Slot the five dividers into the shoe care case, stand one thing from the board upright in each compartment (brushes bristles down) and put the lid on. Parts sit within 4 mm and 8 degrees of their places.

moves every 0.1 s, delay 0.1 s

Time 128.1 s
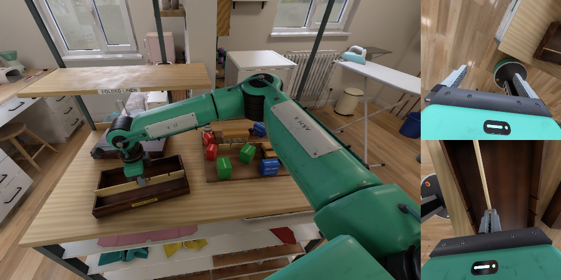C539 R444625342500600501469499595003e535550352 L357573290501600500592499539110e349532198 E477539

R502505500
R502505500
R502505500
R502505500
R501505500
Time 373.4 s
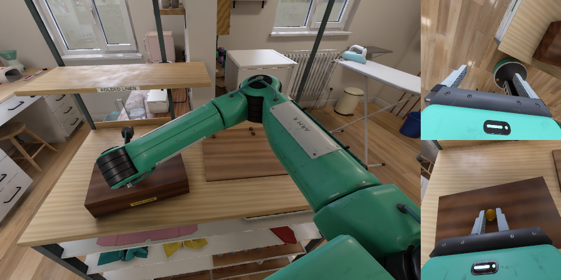C539 R441611350479572567596501529027e535550351 L357572290501600500592499539110e349531198 E477539

hold
hold
R501499499
R501495499
R501488499500500501504
R503479496
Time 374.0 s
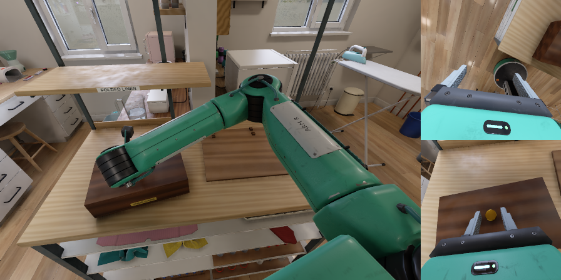C539 R440609350479572567596501529049e535549351 L357572290501600500592499539110e349531199 E477539

R506471492500500500527
R510465484
R513464476500500500509
R513467474e501479496
R512471477
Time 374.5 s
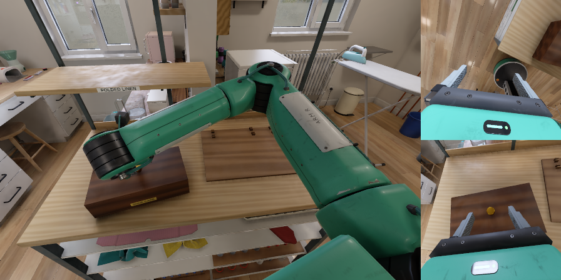C539 R445593341478572566596502530080e537540350 L357572290501600500592499539110e349531199 E477539

R510476482
R508481486
R506486490
R504491493
R503495497
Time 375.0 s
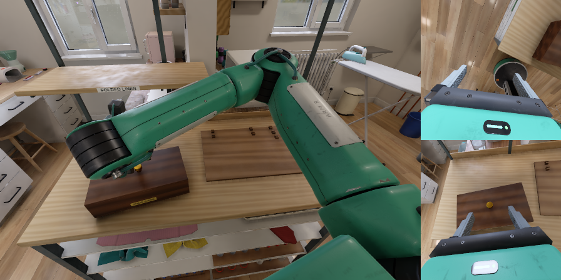C539 R448584335479572566596501529080e537534349 L357572290501600500592499539110e349531199 E477539

hold
hold
hold
hold
hold
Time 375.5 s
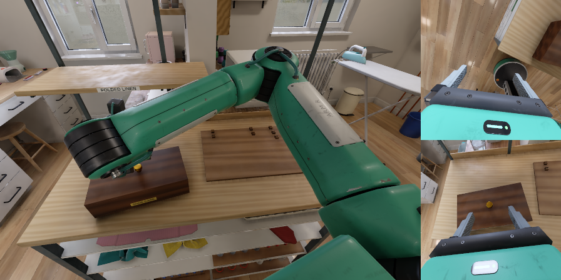C539 R448583334479572566596501529080e538534349 L357572290501600500592499539110e349531199 E477539

hold
hold
hold
hold
hold
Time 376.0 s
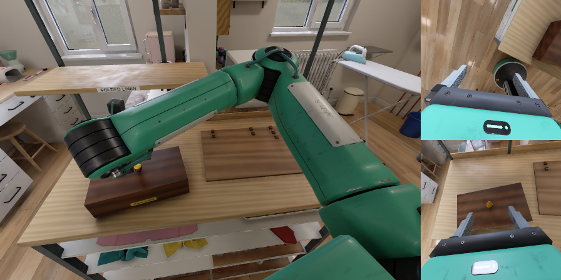C539 R448583334479572566596501529080e538534349 L357572290501600500592499539110e349531199 E477539

done
